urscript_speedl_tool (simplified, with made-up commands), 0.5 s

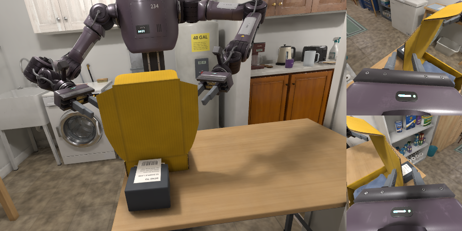R -249 174 558, 79 42 -44, -48 0 -88, 42. L 67 174 594, -65 42 -63, -69 0 72, 42. Base. Camera 436, -3 35 94, 100 8 0

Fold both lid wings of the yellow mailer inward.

right: speedl(in_tool([-0.003, -0.011, 0.029, -0.04, 0.00, 0.03]), a=5)
right: rq_move(186)
left: speedl(in_tool([0.000, 0.006, 0.033, -0.09, 0.00, 0.03]), a=5)
left: rq_move(187)
set_base([0.000, 0.000, 0.000])
